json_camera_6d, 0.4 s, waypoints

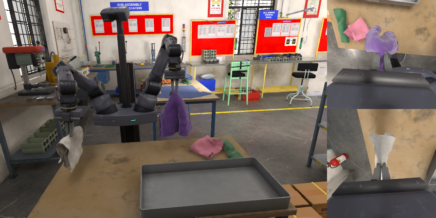R -441 119 995, -6 97 24, 99 4 9, 4. L 64 -102 1205, 3 95 32, -100 6 -8, 9. Base. Camera 665, -3 -95 -32
{"right": {"position": [-0.441, 0.119, 0.995], "rotation": [-0.082, -0.244, 0.966, 0.995, 0.039, 0.094], "gripper": 0.004}, "left": {"position": [0.064, -0.102, 1.205], "rotation": [0.091, 0.319, -0.943, -0.995, 0.060, -0.076], "gripper": 0.009}, "base": [0.000, 0.000, 0.000]}

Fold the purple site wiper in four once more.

{"right": {"position": [-0.442, 0.115, 0.994], "rotation": [-0.085, -0.244, 0.966, 0.995, 0.039, 0.097], "gripper": 0.000}, "left": {"position": [0.064, -0.102, 1.205], "rotation": [0.091, 0.319, -0.943, -0.995, 0.060, -0.075], "gripper": 0.005}, "base": [0.000, 0.000, 0.000]}
